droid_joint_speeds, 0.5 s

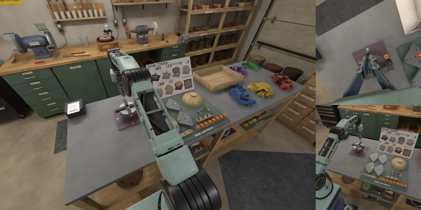R joints 0 65 4 35 -5 76 12, 743 14 168, 8 -1 -100, -16 -99 0, 6. Torso joints 455. Base. Camera -5 100 716, 66 -31 -68, -43 -90 0

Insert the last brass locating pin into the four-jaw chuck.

[-0.01, 0.03, 0.00, -0.06, 0.00, 0.03, 0.00, 1.00, 0.000, 0.000, 0.000, 0.000]
